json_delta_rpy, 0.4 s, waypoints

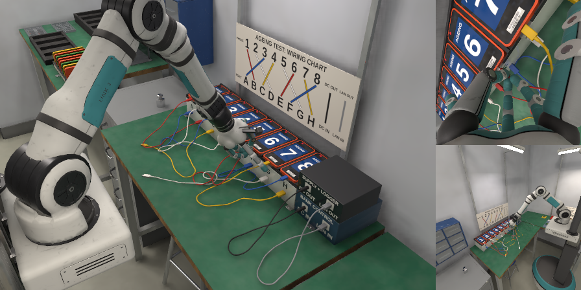R 663 215 107, 52 1 -85, -80 36 -49, 5, tips 0 -10 147, 112 -37 129, 7 8 147, -7 9 147, -113 -37 129. Base. Camera 34 -646 861, 43 71 -57, 85 -52 -1

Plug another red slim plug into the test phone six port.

{"arm": {"position": {"x": 0.7, "y": 0.2, "z": -0.6}, "grip": 0.02, "thumb": {"thumb_x": 0.0, "thumb_y": 0.1, "thumb_z": 0.0}, "index": {"index_x": 0.3, "index_y": 0.0, "index_z": -0.3}, "middle": {"middle_x": -1.4, "middle_y": 0.1, "middle_z": -0.4}, "ring": {"ring_x": 1.6, "ring_y": -1.1, "ring_z": -1.3}, "little": {"little_x": 0.2, "little_y": 0.0, "little_z": 0.0}}, "base": {"forward": 0.1, "left": 0.0, "turn_left": 0.0}}
